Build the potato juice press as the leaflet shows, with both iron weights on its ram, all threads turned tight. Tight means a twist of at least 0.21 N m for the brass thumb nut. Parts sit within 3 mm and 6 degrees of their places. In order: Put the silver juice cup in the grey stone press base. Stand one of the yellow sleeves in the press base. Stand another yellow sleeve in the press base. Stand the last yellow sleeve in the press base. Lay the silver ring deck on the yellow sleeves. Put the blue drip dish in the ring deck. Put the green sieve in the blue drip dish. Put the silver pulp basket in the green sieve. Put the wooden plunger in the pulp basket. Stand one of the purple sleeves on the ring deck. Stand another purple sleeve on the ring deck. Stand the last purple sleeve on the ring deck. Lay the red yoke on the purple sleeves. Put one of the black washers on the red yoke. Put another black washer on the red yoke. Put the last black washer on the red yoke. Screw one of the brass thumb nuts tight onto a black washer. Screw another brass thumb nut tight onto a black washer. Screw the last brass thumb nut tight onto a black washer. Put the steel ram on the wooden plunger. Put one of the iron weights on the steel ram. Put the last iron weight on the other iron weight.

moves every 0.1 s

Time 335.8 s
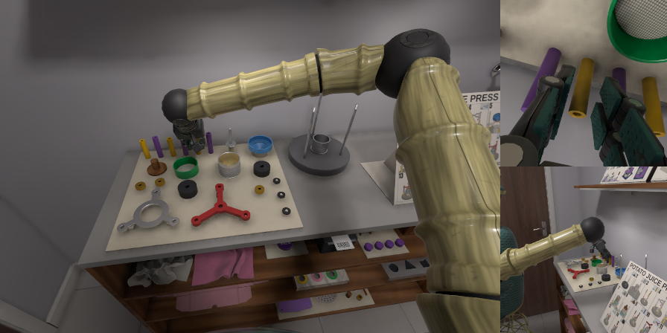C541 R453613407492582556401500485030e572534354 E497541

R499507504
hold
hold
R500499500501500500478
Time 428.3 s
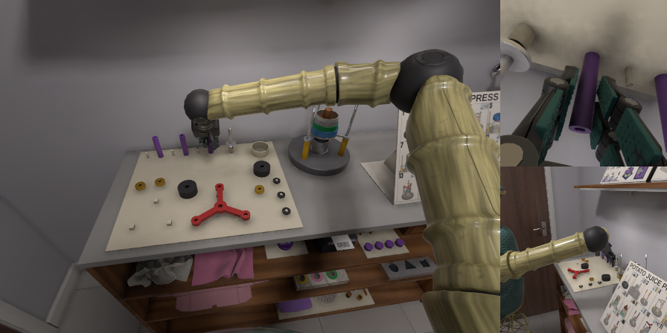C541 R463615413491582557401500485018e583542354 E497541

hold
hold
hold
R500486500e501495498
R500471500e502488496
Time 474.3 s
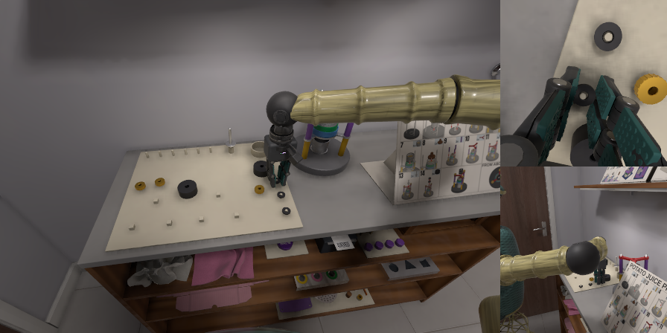C541 R520624374500600500403500478020e631544333 E497541

hold
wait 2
R500495500
R500490500
R500483500
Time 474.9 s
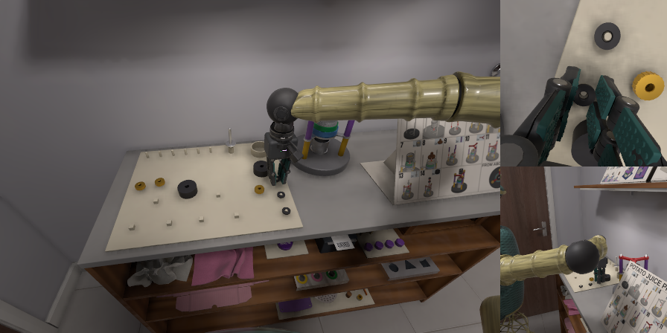C541 R521621374500600500403500477020e631542332 E497541

R499476499e501491496
R499467499e501488495
R500462500e500485494
R500459500e500483493
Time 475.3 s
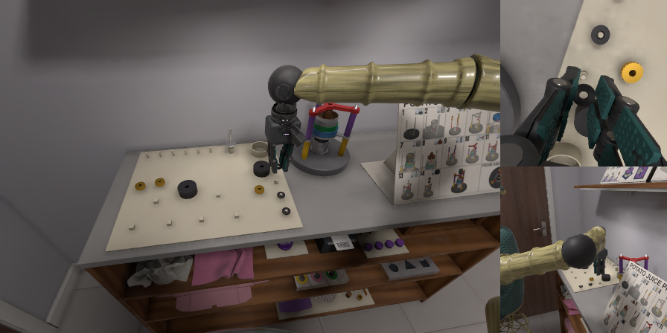C541 R521607374500600500403500478020e632537330 E497541

R500459500e499483493
R500458501e498483494
R501457503e498483494
R504457506e498483493
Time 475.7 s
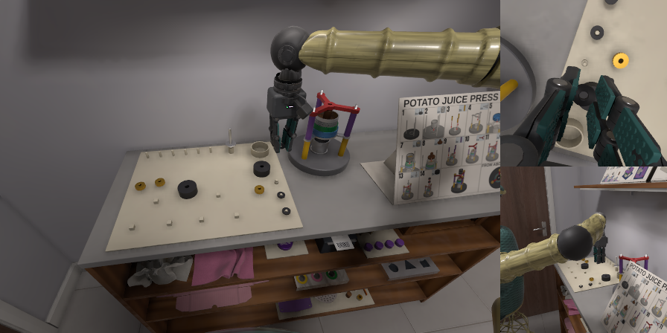C541 R521588375500600500403500478020e632530327 E497541

R507457510500501500500e499485493
R511460516500502500500e499488494
R514466521500503500500e499491495
R515479522500503499500e499496498
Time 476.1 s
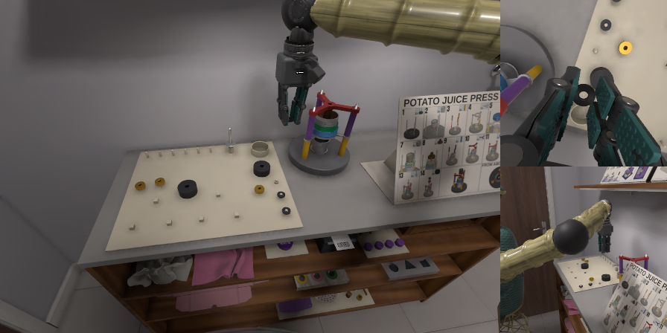C541 R526572382499600500402499481020e631524324 E497541

R515488522500503499500
R518493526500503500500
R522493533501503500500
R527495539501503500500e500505503
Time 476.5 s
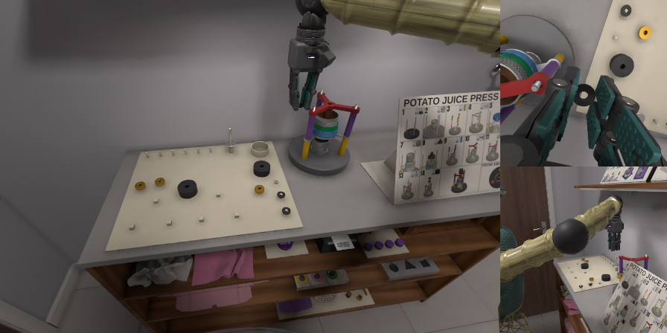C541 R535568395499600500401499485020e631524324 E497541

R530496543e499508505
R531499545e497508507
R531500545501501499500e495506508
R530501544e493506509
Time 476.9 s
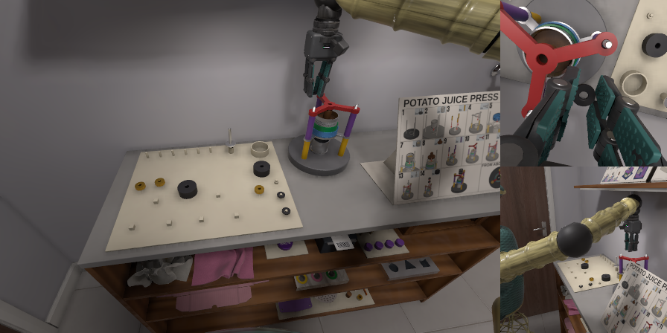C541 R549568414499600499401499487020e630528327 E497541

R529501542e492506509
R524502535
R518502526
R509500514
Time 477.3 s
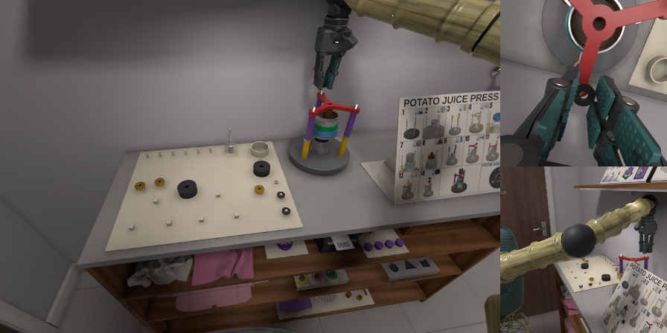C541 R559569428500600500401500487020e627530330 E497541

R502499505501500500500
hold
hold
hold
R499500499
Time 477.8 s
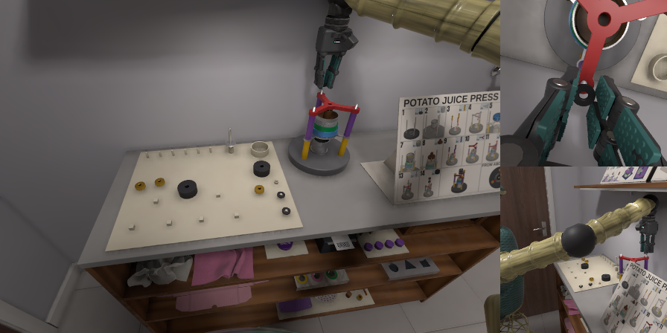C541 R559569428500600500401500487020e626530330 E497541

R499502499
R499505499
R500508499
R500509500
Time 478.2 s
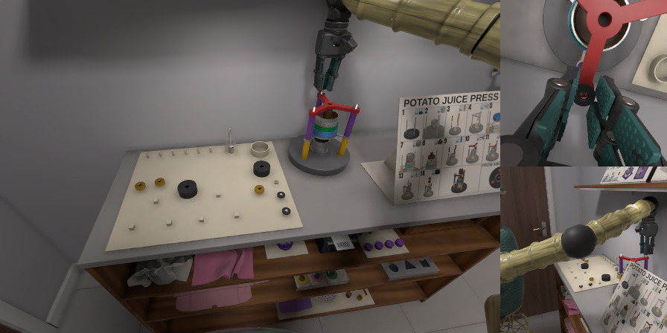C541 R559571428500600500401500487020e627530330 E497541

R500509500
R499509499
R499506499e502506501
hold
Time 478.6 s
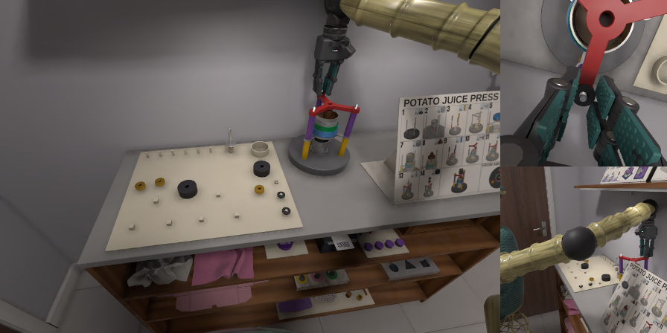C541 R559574428500600500401500487020e628532331 E497541

R500501500
hold
hold
R499499500500500500516
hold
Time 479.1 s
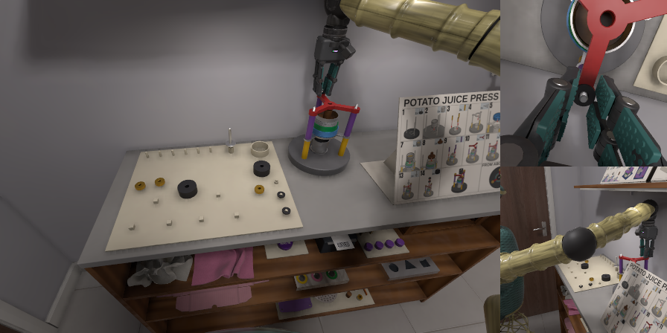C541 R559574428500600500401500487020e628532331 E497541

hold
hold
hold
hold
R500490498
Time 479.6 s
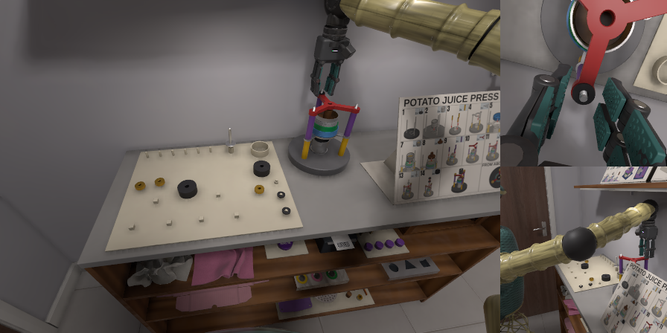C541 R559574428500600500401500487036e628532331 E497541

R500480495
R499480483
R499487470e517496485
R500493459e524499480
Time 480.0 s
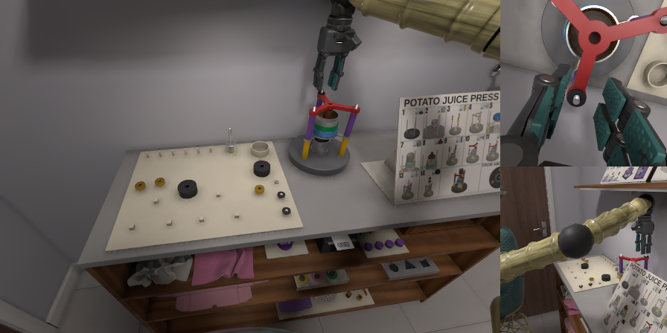C541 R559567421500600501401500487036e631529327 E497541

R500497452e527500477
R499499449e527501475
R498500448e526503476
R498500448e524502476
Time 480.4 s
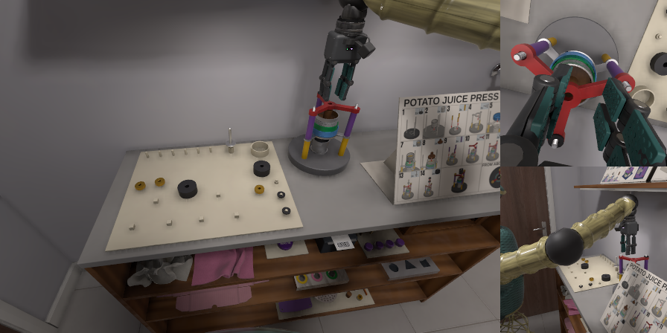C541 R559567400500600501401500487036e643529316 E497541

R498501448e522502477
R495504449e519503479
R490510452e515504483
R482519459e508505492
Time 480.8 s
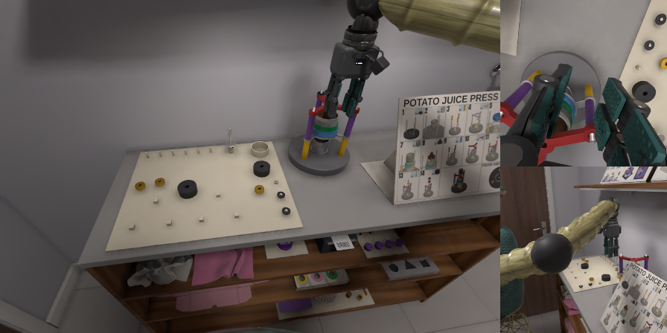C541 R557568381500600501401500487036e651531307 E497541

R475527467e501504501
R471532475e495504509
R468535481499500500500e490504515
R466537485e486504519
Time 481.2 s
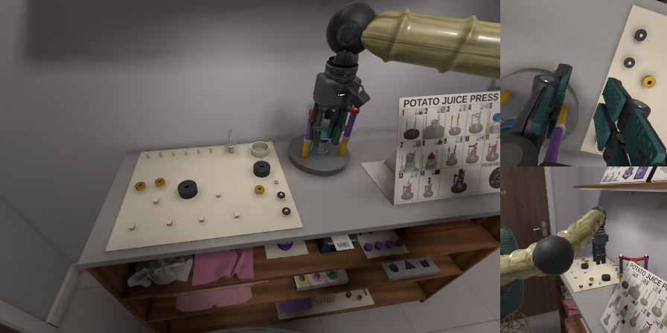C541 R545582367500600501401500487036e650532309 E497541

R466538488e484504520
R467539489e483504521
R468538489e482505522
R470539489e481509523
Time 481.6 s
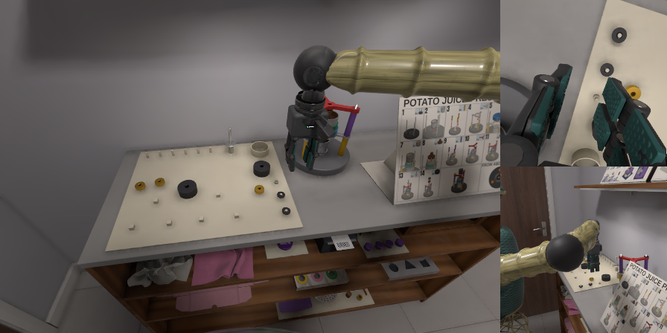C541 R531599362500600500401500487036e643534319 E497541

R474540491500500500500e483510521
R483535494e487510516
R490527497e494509510
R496515498
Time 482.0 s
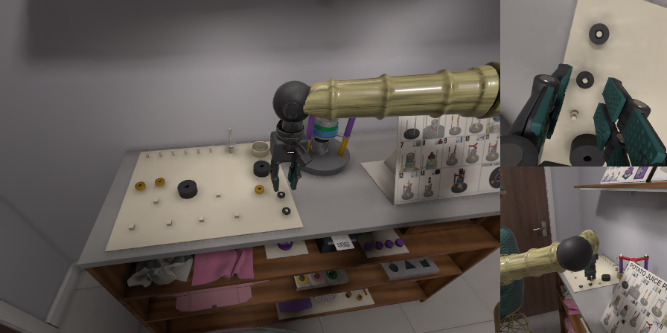C541 R523613359500600500401500487036e637538326 E497541

hold
R500500500
hold
R500501500
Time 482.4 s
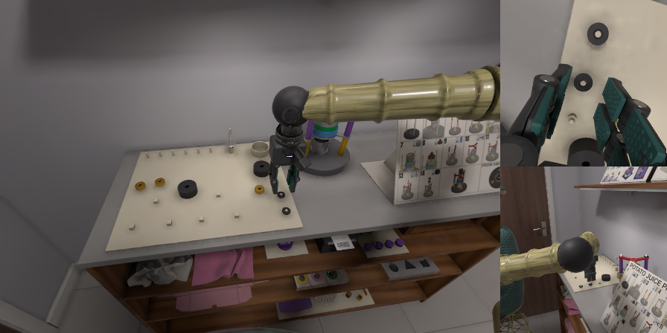C541 R523615359500600500401500487036e637538326 E497541

R500510500
R499519500
R499521500
R500518500e500510504
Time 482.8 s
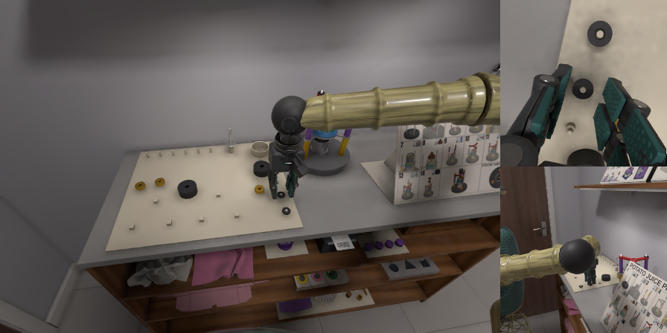C541 R523621359500600500401500487036e636540327 E497541

R500510500
hold
hold
R499499499500500500474
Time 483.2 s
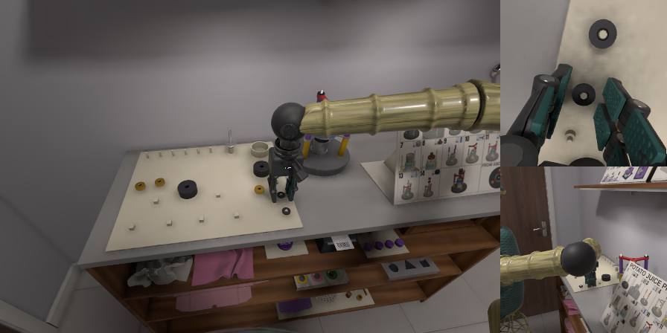C541 R523624359500600500401500487036e636542328 E497541

hold
R500500500
hold
hold
hold
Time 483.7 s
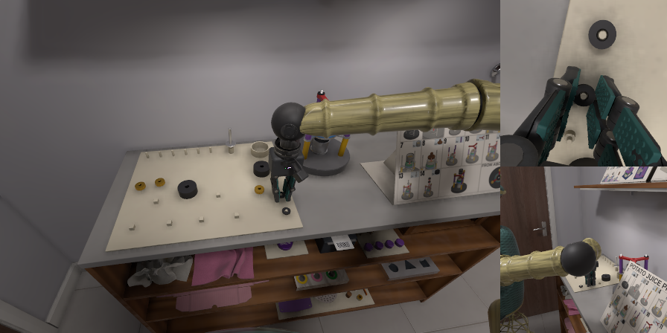C541 R523624359500600500401500487020e636542328 E497541

R499496500
R499490500
R500482500
R501476501e504492494
